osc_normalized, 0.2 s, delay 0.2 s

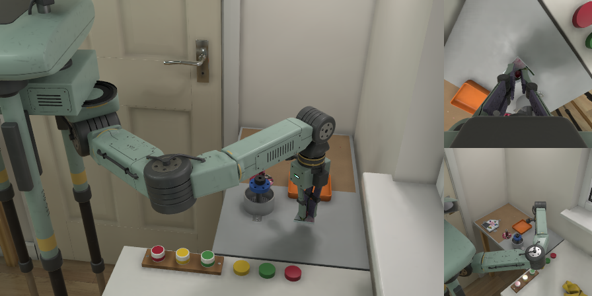R 757 -74 68, 0 0 -100, -79 -61 0, 10. Base. Camera 600 -1069 883, -5 84 -54, 100 5 0

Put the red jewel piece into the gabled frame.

[-0.019, 0.065, 0.245, 0.001, 0.001, 0.027, 0.89, 0.000, 0.000, 0.000]
